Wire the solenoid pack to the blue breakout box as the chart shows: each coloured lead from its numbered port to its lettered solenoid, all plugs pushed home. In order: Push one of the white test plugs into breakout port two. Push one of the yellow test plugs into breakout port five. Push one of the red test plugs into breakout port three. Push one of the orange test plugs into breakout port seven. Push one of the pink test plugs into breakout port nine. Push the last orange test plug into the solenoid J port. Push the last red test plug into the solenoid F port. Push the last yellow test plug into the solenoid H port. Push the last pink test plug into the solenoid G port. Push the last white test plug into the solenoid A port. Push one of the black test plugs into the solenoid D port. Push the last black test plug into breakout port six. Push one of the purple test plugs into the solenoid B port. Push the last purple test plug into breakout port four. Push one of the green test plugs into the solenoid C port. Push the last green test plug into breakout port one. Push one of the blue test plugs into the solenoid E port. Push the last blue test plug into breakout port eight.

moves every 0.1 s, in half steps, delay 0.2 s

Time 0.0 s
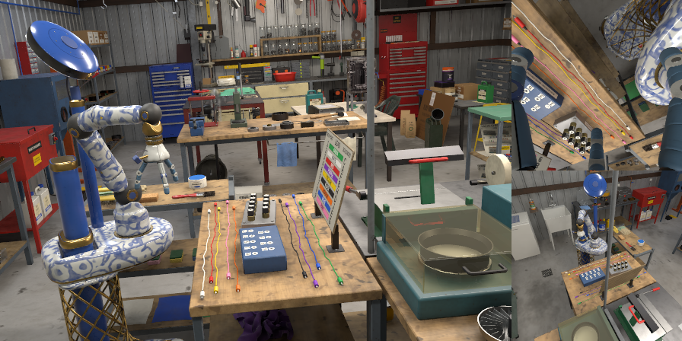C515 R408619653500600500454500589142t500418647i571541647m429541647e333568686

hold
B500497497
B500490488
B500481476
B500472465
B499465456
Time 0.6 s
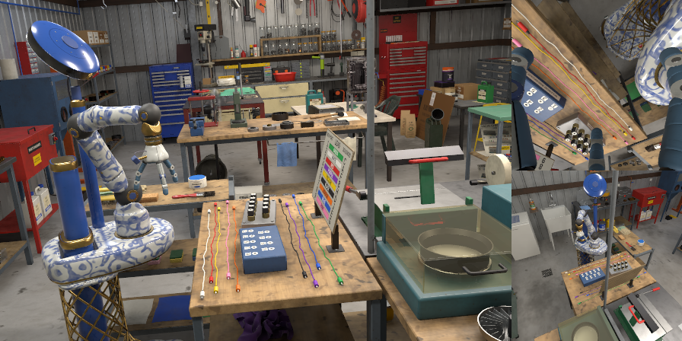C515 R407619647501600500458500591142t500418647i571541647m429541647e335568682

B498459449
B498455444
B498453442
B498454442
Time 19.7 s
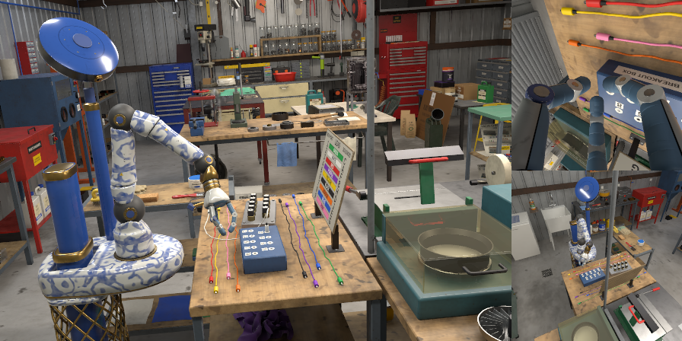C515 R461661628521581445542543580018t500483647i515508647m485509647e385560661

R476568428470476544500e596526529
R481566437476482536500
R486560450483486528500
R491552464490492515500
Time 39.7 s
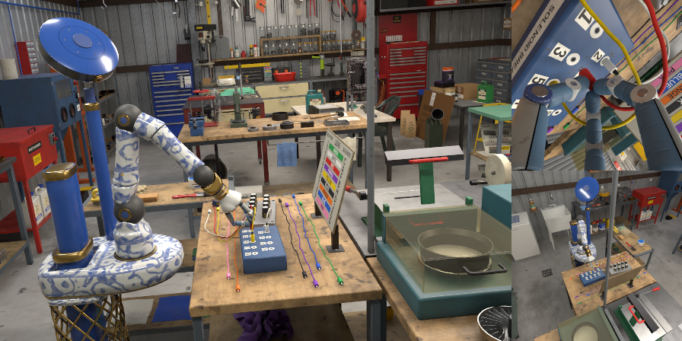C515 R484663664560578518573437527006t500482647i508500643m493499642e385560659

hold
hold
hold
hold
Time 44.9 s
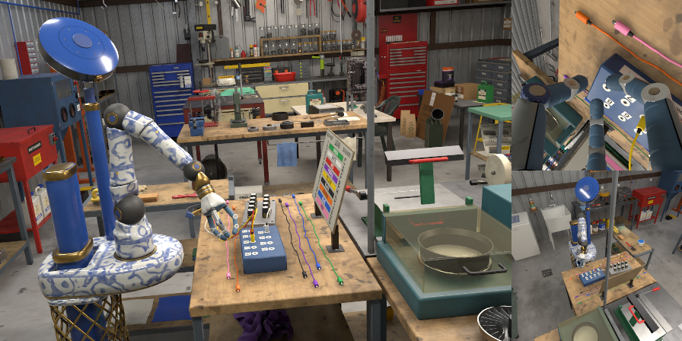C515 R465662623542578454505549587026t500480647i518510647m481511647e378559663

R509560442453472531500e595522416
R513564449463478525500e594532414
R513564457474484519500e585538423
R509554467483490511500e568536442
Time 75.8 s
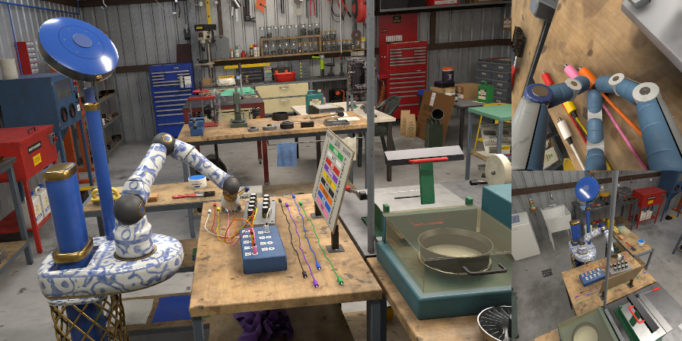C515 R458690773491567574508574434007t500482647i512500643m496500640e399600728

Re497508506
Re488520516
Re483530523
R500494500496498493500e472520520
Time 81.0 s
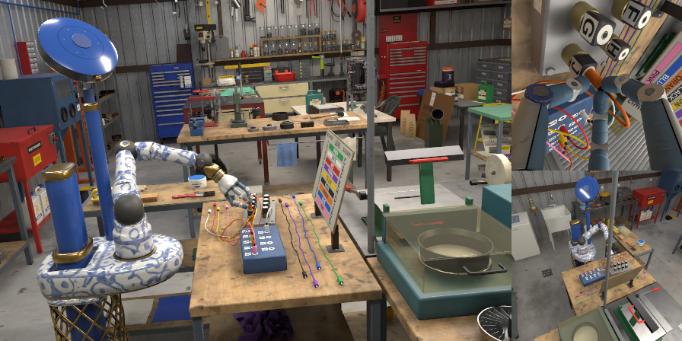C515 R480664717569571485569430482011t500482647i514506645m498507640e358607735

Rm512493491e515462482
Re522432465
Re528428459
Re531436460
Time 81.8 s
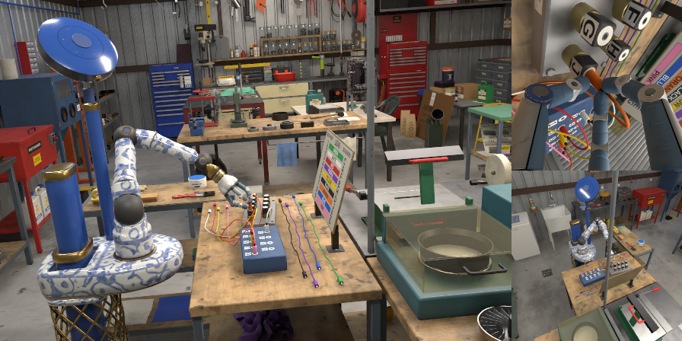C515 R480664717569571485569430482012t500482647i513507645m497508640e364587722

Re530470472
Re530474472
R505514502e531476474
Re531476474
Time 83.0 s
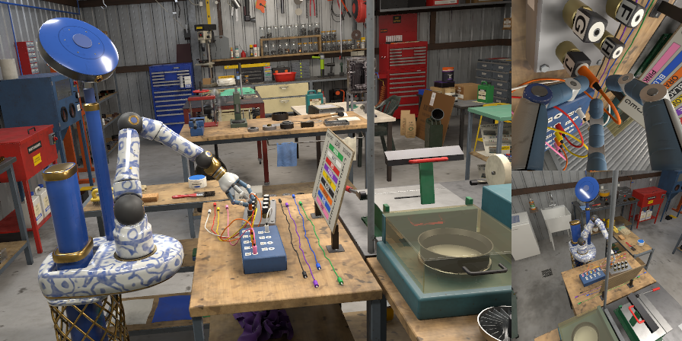C515 R480660718568572485570430483024t500481647i517510647m481510647e372573706

R448426526514506504500
R440438545530512513500
R436456558547520520500e511466412
R444480563555526525500e525476429
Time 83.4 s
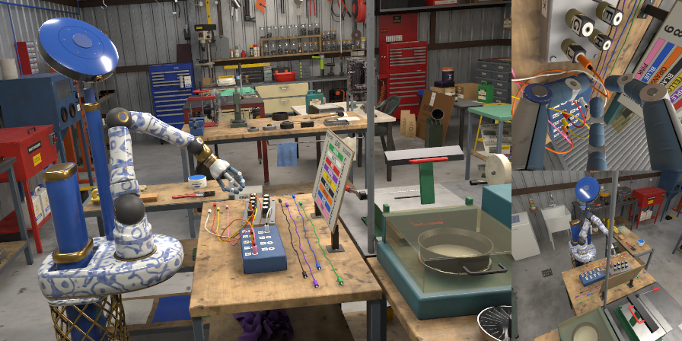C515 R469646724564577491572437470022t500481647i517509646m483510647e366565690

R453504565557528528500
R461518565557528533500
R464526563554528536500
R466532562554528539500
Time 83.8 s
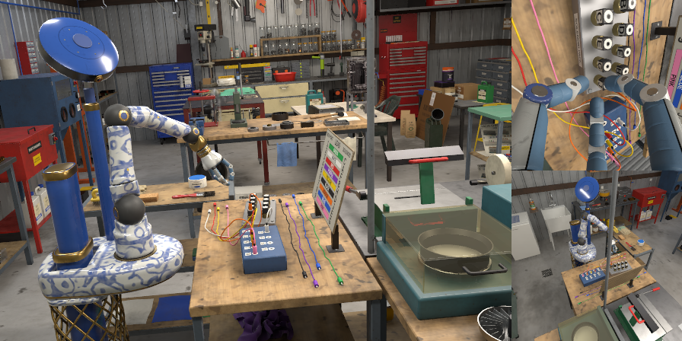C515 R457646739547587515572472436022t500481647i517509646m483510647e372561679

R465536565550528541500
R468540566549528544500
R469546568548528546500
R469554568545528548500e524520560
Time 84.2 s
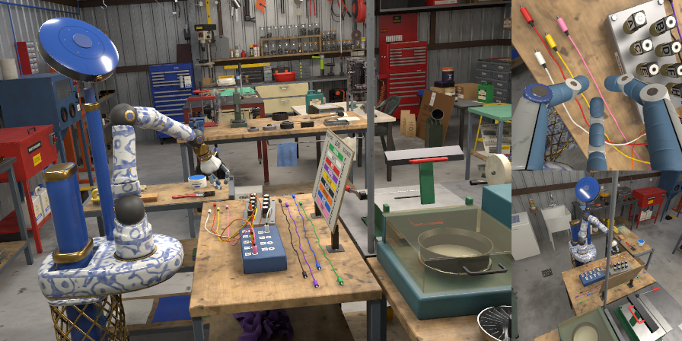C515 R450653754526588540557519420022t500481647i517509646m483510647e377562683

R470560569543526549500e518534586
R473568575541526550500e516552608
R479574573536524549500e515572622
R484574566528518539500e509582616
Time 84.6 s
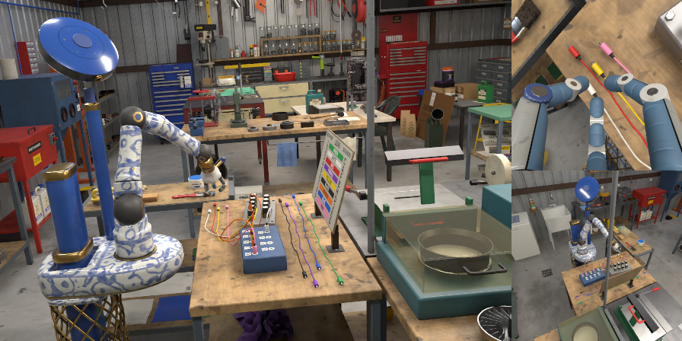C515 R442666770506578562526559424022t500481647i517509646m483510647e380570701

R488568552521510525500e507578595
R493556536513506516500e502566570
R498544522507504508500e502548545
R499526510
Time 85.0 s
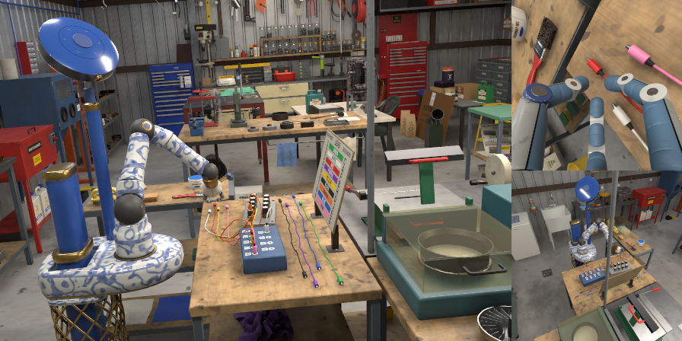C515 R439680783496568573505573432022t500481647i517509646m483510647e381586722

hold
hold
hold
R500502509
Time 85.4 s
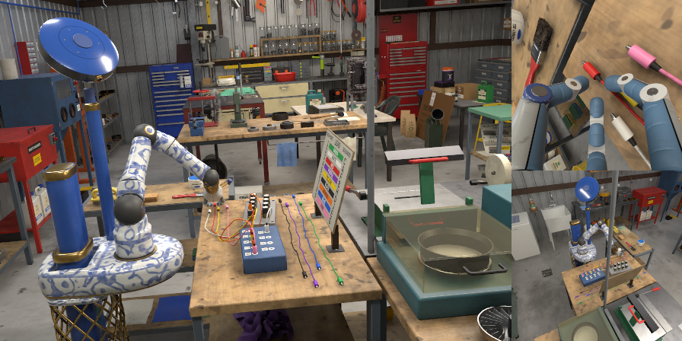C515 R439683784496567574504574433022t500481647i517509646m483510647e382589724

R498506517e491518516
R496512523500498500500e484530525
R495516523e490530524
R497518520
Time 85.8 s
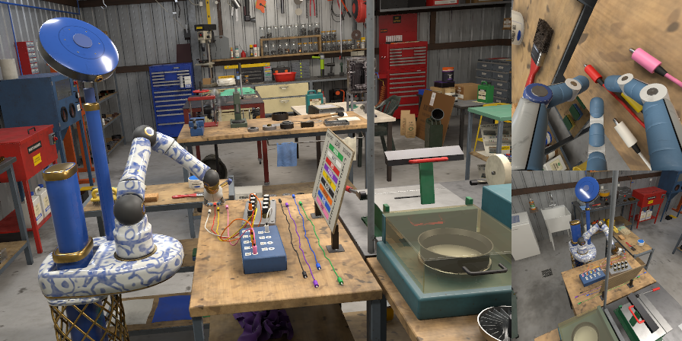C515 R439684787495567574505574433022t500481647i517509646m483510647e380592727

R499520514
R498520508
R498514505
Ri500502501
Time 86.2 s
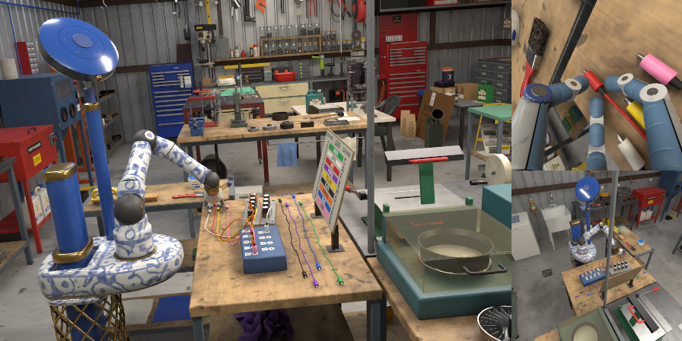C515 R438688791495567574505574433020t500481647i516508646m484508646e380596730

R501508502
Ri501505502m499504501
Rm499505502
Ri489497499m510497500
Ri483494492m517494492
hold
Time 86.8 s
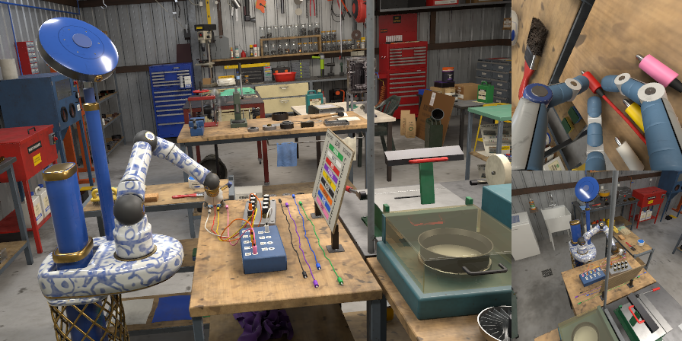C515 R438688791495567574505574433019t500481647i515506645m484506646e380597730

Ri491498495m509499495
Ri492500496m508502497
hold
hold
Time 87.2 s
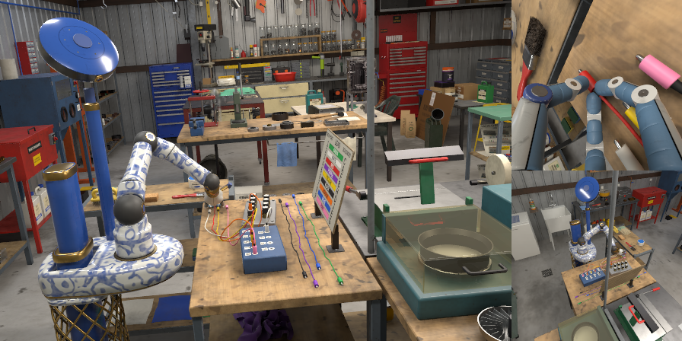C515 R438689791495567574505574433008t500481647i508502643m490502644e380597731

hold
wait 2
Ri483493488m518494488
hold
hold
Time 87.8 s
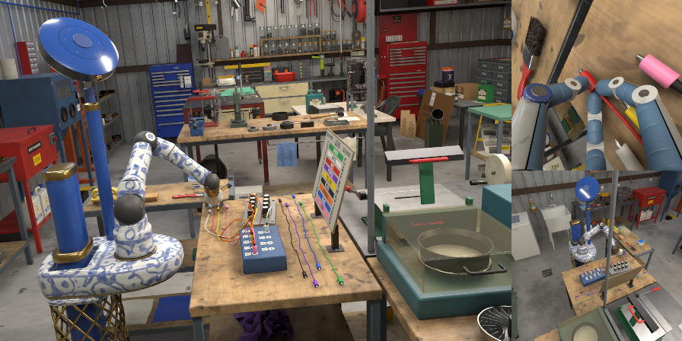C515 R438689791495567574505574433008t500481647i508502643m491502644e380597731

Ri483496489m517497490
hold
Ri483497490
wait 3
R500488500495494487500
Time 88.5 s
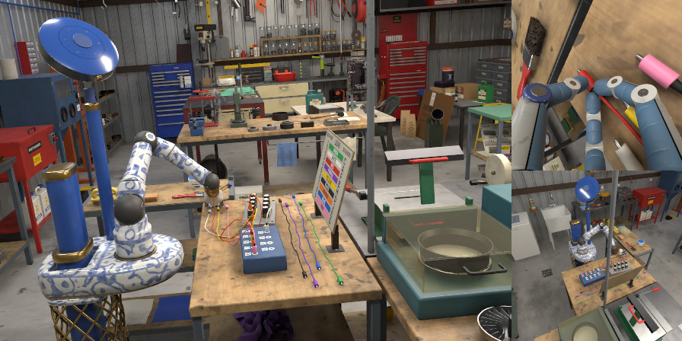C515 R438689791495567574505574433008t500481647i508500642m491500643e380597731

R500478500488488475500
R501468497481484465500
R506460494477480458500
R509452488474476453500
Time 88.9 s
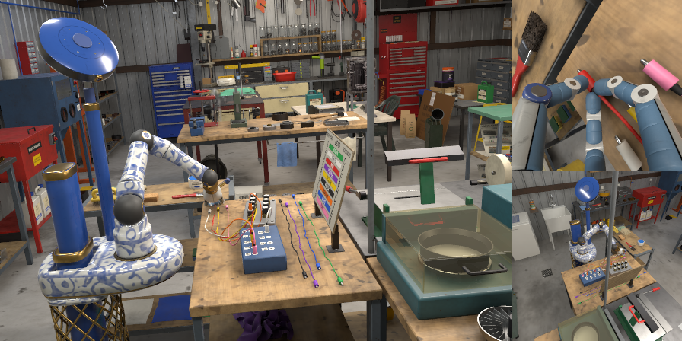C515 R438685791501573568522566428008t500481647i508500642m491500643e373595729

R517448481467474449500
R523442476465472449500
R529440470461470451500
R538438461460470453500
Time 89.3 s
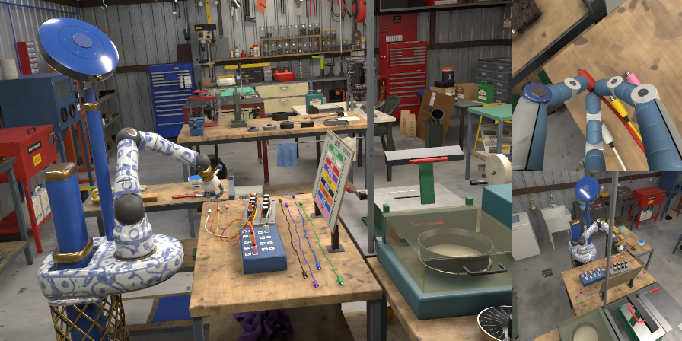C515 R442675786519583552555535424008t500481647i508500642m491500643e361591726

R545436453457470455500e476496490
R555434442453470457500e489490488
R564432435454470462500
R570434427456472465500
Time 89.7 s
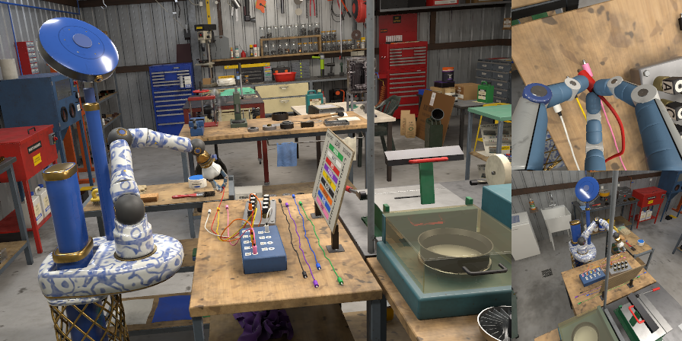C515 R452661775539587531576489436008t500481647i508500642m491500643e356590723

R572440424456474470500
R577444421458476473500
R582450421460480477500
R584458421463482479500
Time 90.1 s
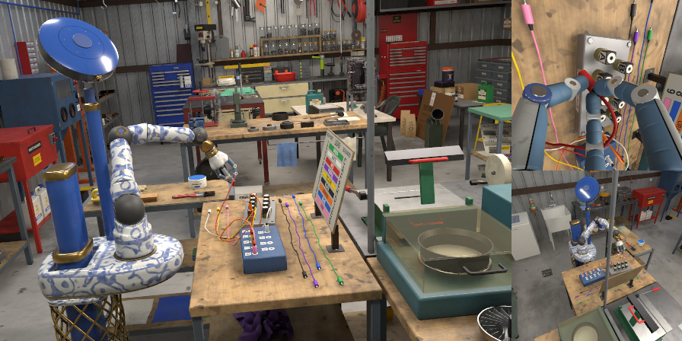C515 R469647758554583513580454462008t500481647i508500642m491500643e359589723

R588468424465484483500
R592492431469486485500
R589520442473488488500
R564550462482492492500
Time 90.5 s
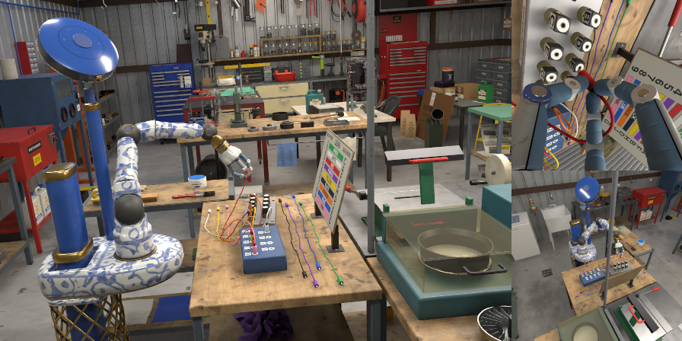C515 R488641741565576500576436487008t500481647i508500642m491500643e369588723

R537566480493496495500
R514562492
R504548498
R500528500500500500500
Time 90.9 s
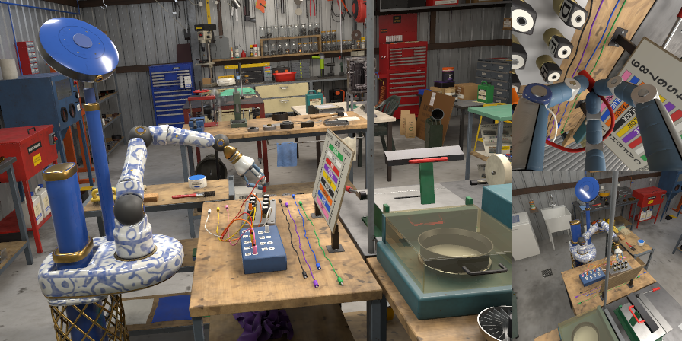C515 R498653736568573496573432495008t500481647i508500642m491500643e377591726

hold
hold
hold
R497508499499500498500
R497514499
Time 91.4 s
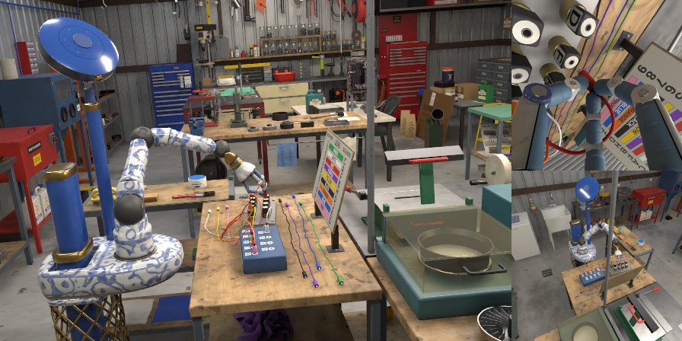C515 R498656736568573496573432495008t500481647i508500642m491500643e378592727

R498516501499500498500
R500514500
R498510501
R500508500
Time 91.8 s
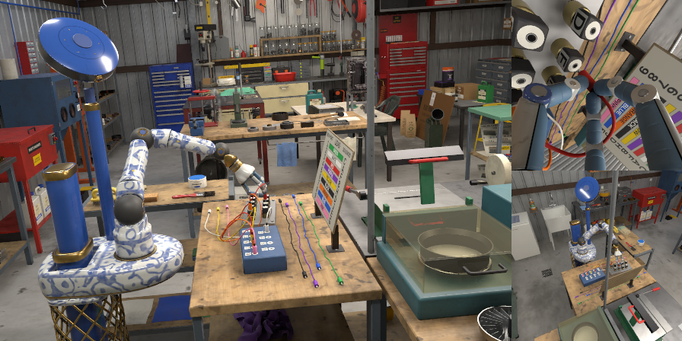C515 R498659736569572496572431496008t500481647i508500642m491500643e378593728

R500508500
R499510498
hold
hold
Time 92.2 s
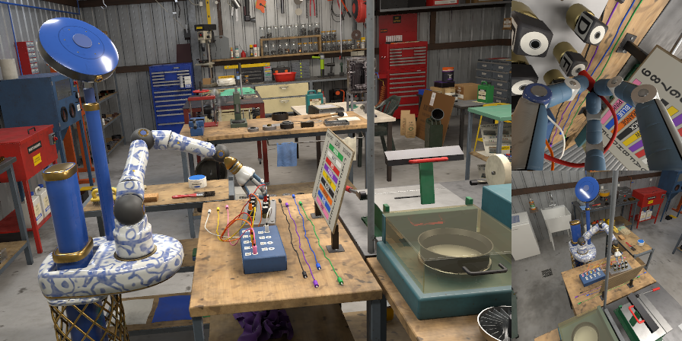C515 R498661736569572496572431495008t500481647i508501642m491501643e378594729

hold
R498510501
R496516502
R495520503
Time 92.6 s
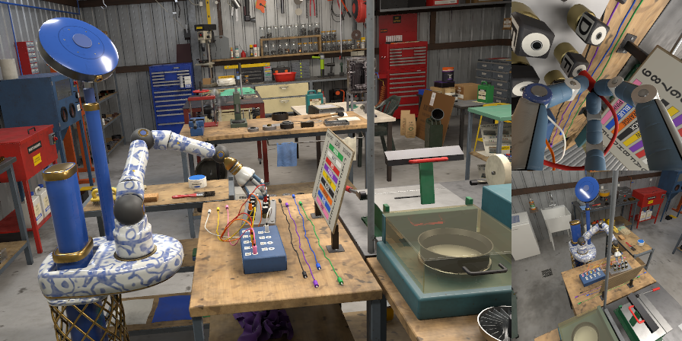C515 R498661736569572496572431495008t500481647i508501643m491501643e378594729

R496524500
R497524499i483493489m517493489
R500522500
R498520501
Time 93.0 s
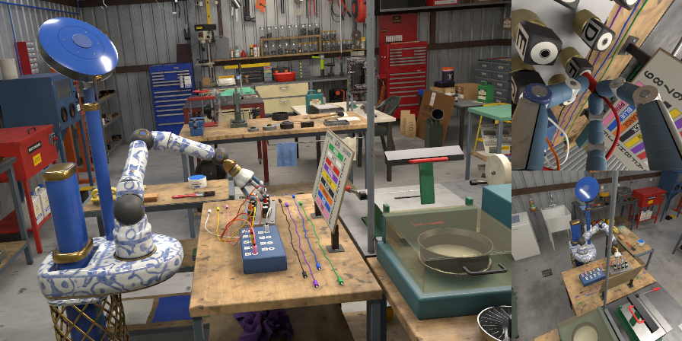C515 R497663736570572496571430495009t500481647i508504643m491504644e377595729

Ri483492489m517493489
hold
hold
hold
